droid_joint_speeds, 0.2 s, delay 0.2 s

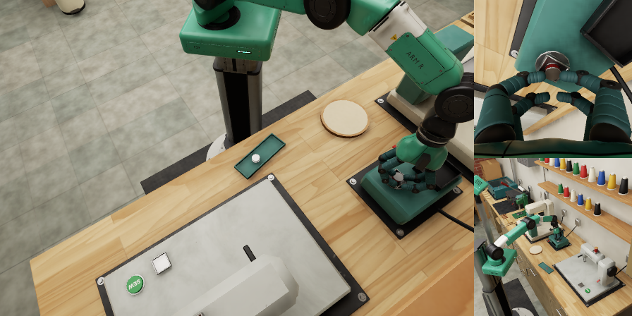R joints -59 71 43 -17 62 -13, 471 562 93, 27 -5 -96, 19 98 0, 18, tips 18 -17 131, 18 17 131, -18 13 130, -18 -13 130. Torso joints 898. Camera 823 284 747, -46 -18 -87, -23 97 -8

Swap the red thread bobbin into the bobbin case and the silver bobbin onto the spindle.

[0.00, -0.05, 0.01, 0.01, 0.04, -0.01, 0.97, 0.000, 0.014, -0.004, 0.000, -0.011, 0.001, 0.000, -0.011, 0.000, 0.000, 0.011, 0.000, 0.000]
